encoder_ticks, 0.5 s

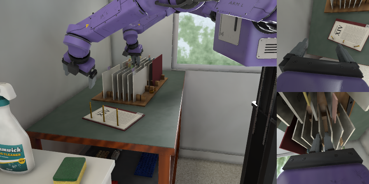R joints 117 58 37 93 55 98 -70, 479 -482 148, -16 -44 -89, 94 -33 0, 15. L joints 107 12 37 55 13 -50 76, 688 52 208, 21 -62 -76, -87 24 -44, 94. Torso joints 818. Base. Camera 466 861 436, 0 -94 -34, -100 0 -1
3384,2712,2466,3101,2674,3158,1252,15,3261,2182,2472,2674,2199,1480,2917,94,818,0,0,2048

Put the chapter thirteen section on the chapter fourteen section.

3381,2711,2467,3098,2675,3157,1252,0,3260,2182,2472,2672,2200,1479,2917,94,818,0,0,2048
